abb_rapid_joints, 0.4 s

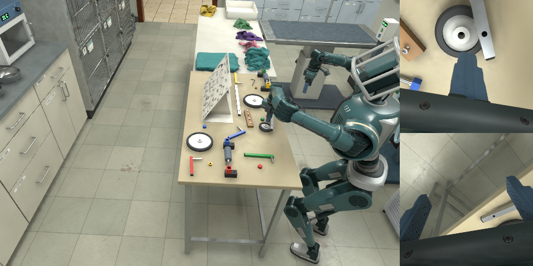R joints 95 71 -75 121 -78 106 -127, 362 -301 995, 0 0 -100, 2 100 0, 95. L joints 106 14 -110 88 -74 75 -33, 470 23 901, 1 0 -100, -98 20 0, 0. Torso joints 328. Base. Camera 171 1317 1882, 38 -65 -66, -85 -53 4
T_ROB_R: MoveAbsJ [95.0,70.9,-75.5,120.7,-78.0,105.6,-127.0], vmax, fine, tool0;
T_ROB_R: g_MoveTo 95.4;
T_ROB_L: MoveAbsJ [106.1,14.2,-110.2,87.8,-73.6,75.1,-32.9], vmax, fine, tool0;
T_ROB_L: g_MoveTo 0.0;
Set_torso [327.7];
Set_base [0.0,0.0,0.0];

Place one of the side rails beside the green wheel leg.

T_ROB_L: MoveAbsJ [109.1,2.0,-109.4,80.1,-71.7,77.8,-10.5], vmax, fine, tool0;
T_ROB_L: g_MoveTo 32.1;
Set_base [-0.1,0.1,0.0];
